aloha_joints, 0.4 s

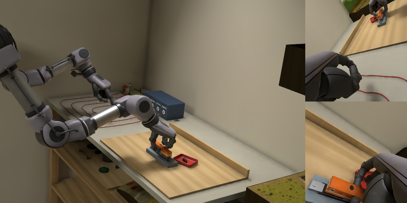R joints 22 19 85 5 -69 21, 597 -447 43, 5 -2 -100, 92 -38 5, 7, tips 15 30 108, 22 59 110, 5 45 63, -12 43 55, -28 40 51. L joints 37 -18 75 19 -85 -48, 622 12 81, 4 -11 -99, -52 85 -12, 0, tips 33 -78 95, 26 -110 121, 5 -40 64, -11 -37 59, -27 -36 54. Torso joints 743. Base. Camera -501 -1605 769, 63 71 -32, 77 -64 9
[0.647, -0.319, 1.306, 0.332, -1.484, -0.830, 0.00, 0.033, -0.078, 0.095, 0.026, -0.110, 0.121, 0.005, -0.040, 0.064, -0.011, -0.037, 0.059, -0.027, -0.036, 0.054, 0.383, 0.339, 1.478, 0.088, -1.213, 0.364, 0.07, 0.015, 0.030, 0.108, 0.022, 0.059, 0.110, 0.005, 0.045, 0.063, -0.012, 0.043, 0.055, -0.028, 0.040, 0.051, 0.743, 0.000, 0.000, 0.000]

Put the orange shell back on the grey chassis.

[0.647, -0.319, 1.306, 0.332, -1.483, -0.830, 0.00, 0.033, -0.078, 0.095, 0.026, -0.110, 0.121, 0.005, -0.040, 0.065, -0.011, -0.037, 0.059, -0.027, -0.036, 0.054, 0.377, 0.334, 1.457, 0.083, -1.185, 0.364, 0.07, 0.015, 0.029, 0.108, 0.022, 0.060, 0.110, 0.005, 0.045, 0.063, -0.012, 0.043, 0.055, -0.027, 0.040, 0.051, 0.743, 0.000, 0.000, 0.000]
